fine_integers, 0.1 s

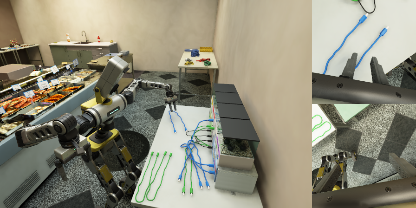R 350 -460 362, 0 0 -100, 0 -100 0, 110. L 304 528 142, 37 -18 -91, -45 -89 0, 31. Base. Camera 904 -748 911, -47 76 -45, 86 52 -2
35015,-46019,36213,-31414,-4,-2,11000,30400,52819,14210,28988,-6924,6267,3108,0,0,0

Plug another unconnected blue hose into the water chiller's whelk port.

35031,-46016,36203,-31416,-3,-1,11000,31826,50480,12758,27631,-8671,7346,3108,15,0,1
